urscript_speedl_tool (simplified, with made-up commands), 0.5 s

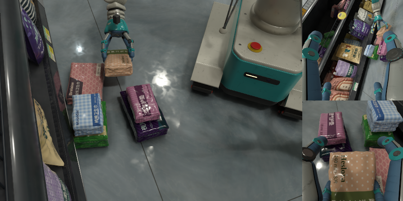R -60 692 696, 10 59 -80, -75 57 33, 113, tips 0 -63 123, 63 0 123, 0 63 123, -63 0 123. L 429 418 408, -94 7 34, 34 28 89, 126, tips 0 73 123, 73 0 123, 0 -73 123, -73 0 123. Camera 835, 6 80 60, 100 -8 0

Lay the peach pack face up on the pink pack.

right: speedl(in_tool([0.133, 0.090, 0.018, -0.20, 0.20, 0.21]), a=5)
right: rq_move(35)
right: set_thumb([0.000, 0.000, 0.000])
right: set_index([0.000, 0.000, 0.000])
right: set_middle([0.000, 0.000, 0.000])
right: set_ring([0.000, 0.000, 0.000])
left: speedl(in_tool([0.000, 0.000, 0.000, 0.00, 0.00, 0.00]), a=5)
left: rq_move(0)
left: set_thumb([0.000, 0.000, 0.000])
left: set_index([0.000, 0.000, 0.000])
left: set_middle([0.000, 0.000, 0.000])
left: set_ring([0.000, 0.000, 0.000])
